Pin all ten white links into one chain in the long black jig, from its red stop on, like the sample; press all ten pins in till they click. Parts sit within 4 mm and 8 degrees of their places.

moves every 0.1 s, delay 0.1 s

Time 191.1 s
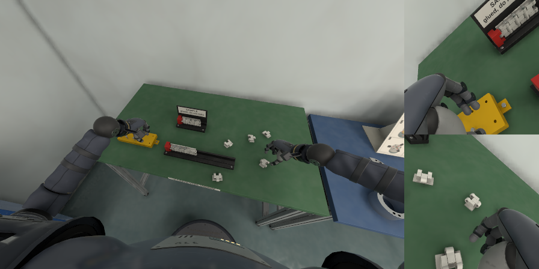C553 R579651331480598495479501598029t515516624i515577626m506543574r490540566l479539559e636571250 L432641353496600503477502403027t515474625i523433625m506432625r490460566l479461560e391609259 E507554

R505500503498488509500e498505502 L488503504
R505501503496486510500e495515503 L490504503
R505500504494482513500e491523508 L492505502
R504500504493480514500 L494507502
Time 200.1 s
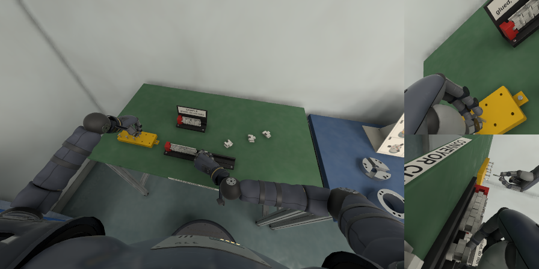C553 R505650333512546588401497515012t515526624i515561626m507544566r490542559l479541553e600609272 L425640356496600503477502403000t516459625i524443625m506448625r490459560l478460555e388606259 E507554

Rt500504500i500496499
R500501499t500500501i499500500
Rt500498500i499502500
R500500499t500497500i499503500 L500500500
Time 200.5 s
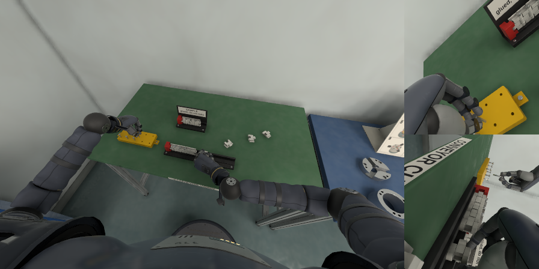C553 R505650333512546588401497515013t514525625i515562626m507544566r490542559l479541553e600609272 L425640356496600503477502403000t516459625i524443625m506448625r490459560l478460555e388606259 E507554

R500500499497496500500t501496500i500504500
R502499499494490499500t501493500i500511500m500500502r500500502l500500502
R503501500491485498500t500494500i500513499m500498504r500498503l500499504
R503505500490483498500t500498500i500509499m499499505r500498504
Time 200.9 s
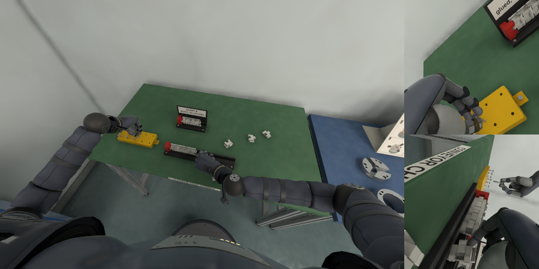C553 R505650333504551586400498506023t515520625i515570626m507544568r490542560l479541554e602606273 L425640356496600503477502403000t516459625i524443625m506448625r490459560l478460555e388606259 E507554

R503508499490483498500i500502499m499500505r500498503l500499504
R503509498490484498500i500498500r500500502
R499506499492487499500m500500502r500500502
R494503502r500500502l501500501
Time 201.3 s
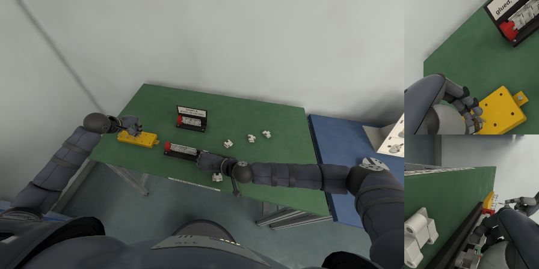C553 R506654331486563577402501482025t515519625i515575625m506544573r490540564l478539559e607593282 L425640356496600503477502403000t516459625i524443625m506448625r490459560l478460555e388606259 E507554

R489500503m500500501r500500502
R487500503
R487500504t499500499e488498511
R487500504e488498511
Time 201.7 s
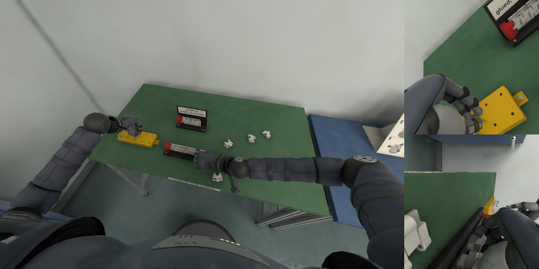C553 R501654332484565575402500479025t516519625i515575625m506543574r490540566l479539559e604591286 L425640356496600503477502403000t516459625i524443625m506448625r490459560l478460555e388606259 E507554

R489499503e490501507
R492500502
R494500501t499500500
R496500501
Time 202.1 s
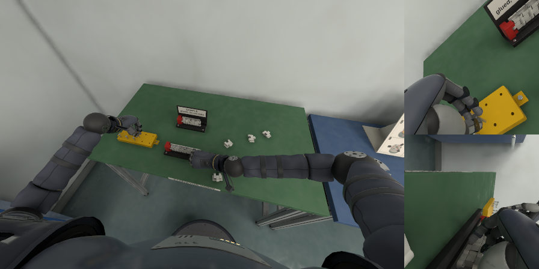C553 R497654334484564575402500479024t515520624i515575625m506543574r490540566l479539559e600591290 L425640355496600503477502403000t516459625i524443625m506448625r490459560l478460555e388606259 E507554

R500500500
R506499499
R511495496
R512488492t499500501
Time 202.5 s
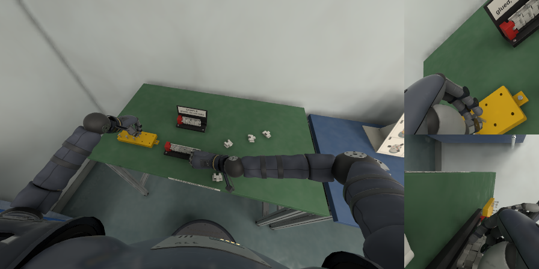C553 R498654333484564575402500479024t515520624i515575625m506543574r490540566l479539559e601591289 L425640355496600503477502403000t516459625i524443625m506448625r490459560l478460555e388606259 E507554

R510487492t500500501
R505493495
Rt501500500
R499500500
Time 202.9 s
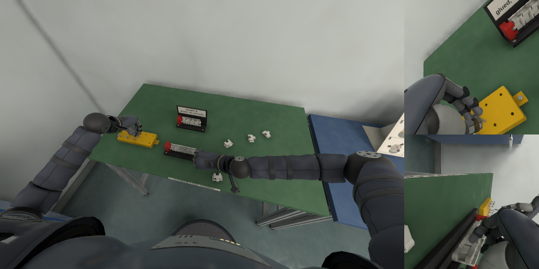C553 R501650331484564575402500479024t514520625i515575625m506543574r490540566l479539559e605588288 L425640356496600503477502403000t516459625i524443625m506448625r490459560l478460555e388606259 E507554

hold
R502497497500501498500t500497500i500502500
R507493492499502494500
R509493487499504487500i500502500
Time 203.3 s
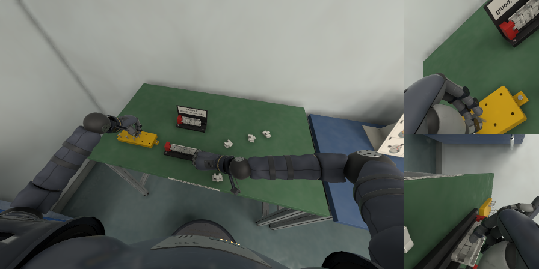C553 R502649330486565575402502480026t515518625i515576625m506543574r490540566l479539559e605587288 L425640356496600503477502403000t516459625i524443625m506448625r490459560l478460555e388606259 E507554

R507497483498505479500
R503501483496504473500
R501503487494503471500
R501503490492501470500
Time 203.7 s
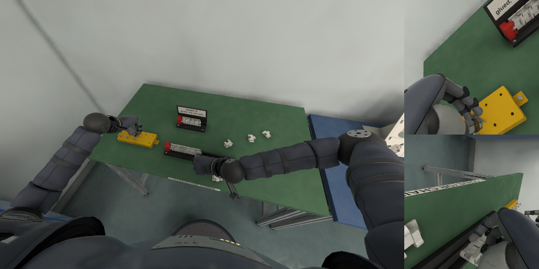C553 R505648323511568572407532484028t515517625i515577625m506544574r490540566l479539559e598578298 L425640356496600503477502403000t516459625i524443625m506448625r490459560l478460555e388606259 E507554

R501501491490499470500e452478526
R500500492488497471500e455487518
R500501493485496473500e457491513
R500501494483495475500
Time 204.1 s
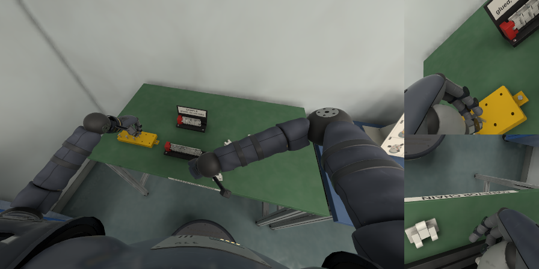C553 R507649319539567563428565474028t515517625i515577625m506544574r490540566l479539559e578570309 L425640356496600503477502403000t516459625i524443625m506448625r490459560l478460555e388606259 E507554

R500501494482493477500
R499501495480492479500
R500501496478491481500e476517497
R500500496476491484500e483531492
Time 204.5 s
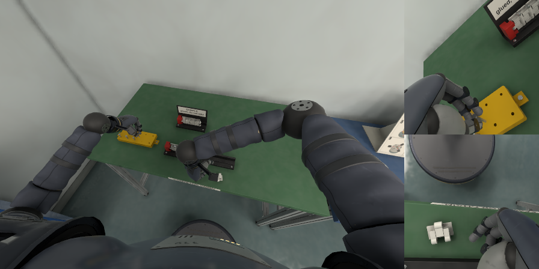C553 R508649317555567550457574448028t515517625i515577625m506544574r490540566l479539559e563567312 L425639356496600503477502403000t516459625i524443625m506448625r490459560l478460555e388606259 E507554

R501501496475491486500e484537488
R501501497474490489500e483537486
R502501497473490492500e483534485
R502501497472490495500
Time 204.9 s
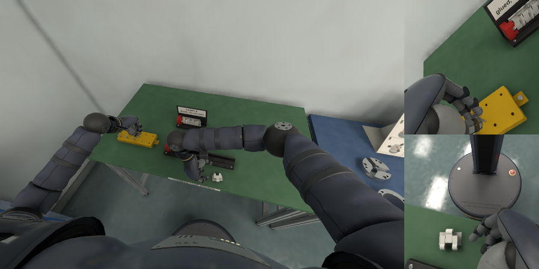C553 R508650314562572531479554419028t515517625i515577625m506544574r490540566l479539559e555582307 L425640355496600503477502403000t516459625i524443625m506448625r490459560l478460555e388606259 E507554

R502501497472491497500
R503502498473492500500
R503503499476493502500
R504504500481494503500
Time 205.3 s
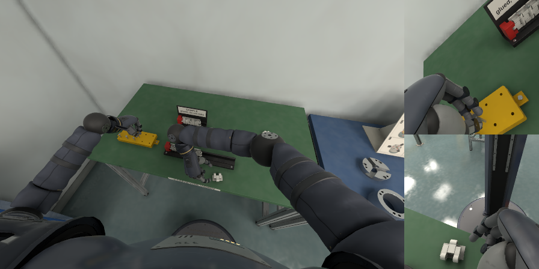C553 R510651312561579508491516402028t515517625i515577625m506544574r490540566l479539559e547588304 L425640356496600503477502403000t516459625i524443625m506448625r490459560l478460555e388606259 E507554

R504506499487496503500e490500499
R504506500493498502500e494498501
hold
hold
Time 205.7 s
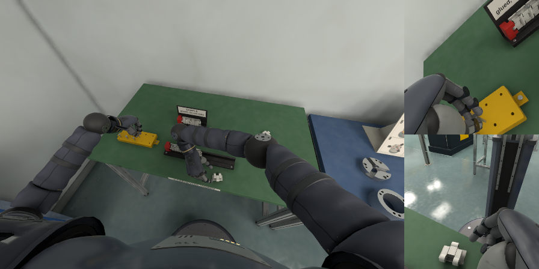C553 R511653312558581497496499400028t515517625i515577625m506544574r490540566l479539559e543589303 L425640356496600503477502403000t516459625i524443625m506448625r490459560l478460555e388606259 E507554

R500500500500500500500
hold
hold
R499495499500498500500
R498491498500496499500e499491504
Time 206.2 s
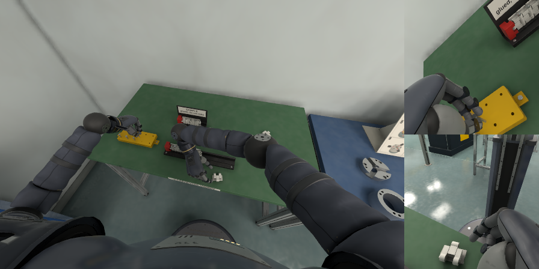C553 R511653312558581497496499400028t515517625i515577625m506544574r490540566l479539559e543589303 L425640356496600503477502403000t516459625i524443625m506448625r490459560l478460555e388606259 E507554

R501498498500496499500e499493503
R504507499
R504508499500499500500
hold
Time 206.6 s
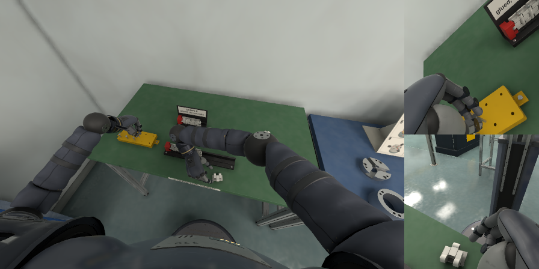C553 R511653311559581500501499400028t515517625i515577625m506544574r490540566l479539559e543587303 L425640356496600503477502403000t516459625i524443625m506448625r490459560l478460555e388606259 E507554

hold
hold
R502503501500503500500t500506500i500496500
R505507502500505500500i500495500
R507509502500504501500t500506500i500495500
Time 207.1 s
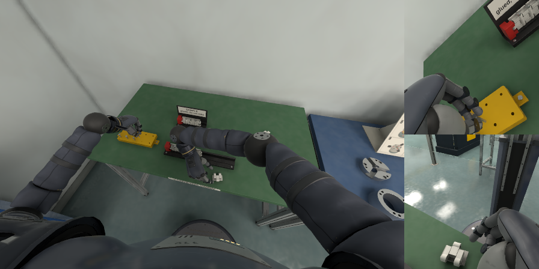C553 R512654312559581499500499400027t515518625i515576625m506544574r490540566l479539559e543588303 L425640356496600503477502403000t516459625i524443625m506448625r490459560l478460555e388606259 E507554

R507509500t500505500i500495500
R505507499t500505500i500495500e503508497
R503505499t500505500i500495500e501509496
Rt500505500i500495500
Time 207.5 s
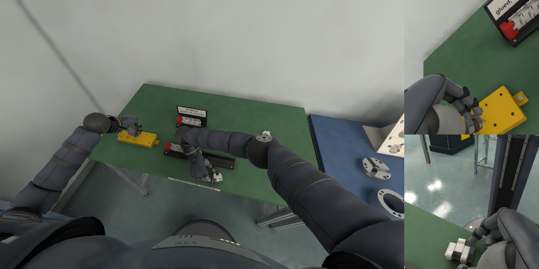C553 R514658312558581497496499400017t515525625i515570626m506544574r490540566l479539559e545590302 L425640355496600503477502403000t516459625i524443625m506448625r490459560l478460555e388606259 E507554

R501501500t500505500i500495500
Rt500505500i500494500
Rt500502499i500497499
Rt500506498i500494498m500500499r500500499
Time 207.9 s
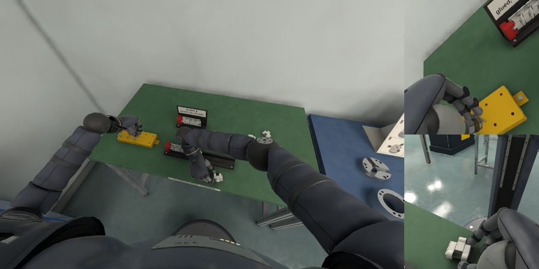C553 R515658312558581497496499400011t515529625i515566626m506544574r490540566l479539559e545591302 L425640356496600503477502403000t516459625i524443625m506448625r490459560l478460555e388606259 E507554

Rt501511497i501490497m500500497r500500497l500500497
Rt501511497
R500499500t501509498i501491498m500500497r500500497
R500496500t500505499i500495499m500500497r500500497l501500498 Lt502494498m500501500
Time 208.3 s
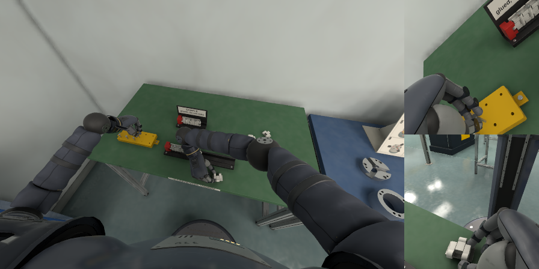C553 R515658312558581497496499400009t515530624i515565625m506544571r490540563l479539557e545591302 L425640356496600503477502403000t516459625i524443625m506448625r490459560l478460555e388606259 E507554

R500492500m500500497l500501498
R500484500i501494499m500500497r500501498l500501498
R500479500e507488508
R501485500e504489507
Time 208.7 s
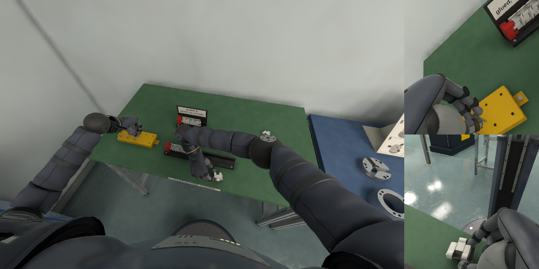C553 R515653312558581497497499400010t515529625i515566626m506544568r490540560l479540555e547590303 L425640355496600503477502403000t516459625i524443625m506447626r490459560l478460555e388606259 E507554

R501495500
R500499500499501499500
R500500500
R500500499500500500500
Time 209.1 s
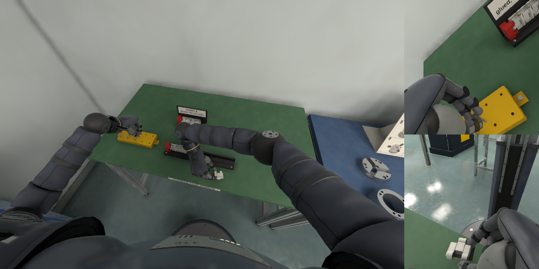C553 R515651312559581496496499400010t515529625i515565626m506544567r490541560l479540554e548587304 L425640356496600503477502403000t516459625i524443625m506447626r490459560l478460555e388606259 E507554

hold
hold
R500492500504501499500
R499484500509503498500
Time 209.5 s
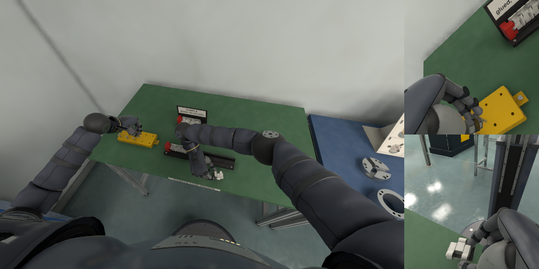C553 R515651312559581497496499400010t515529625i515565626m506544567r490541560l479540554e548587304 L425640356496600503477502403000t516459625i524443625m506447626r490459560l478460555e388606259 E507554

R499484500516505496500
R499489501522507495500
R499493501526509496500
R499495501527510497500 Lt500495499
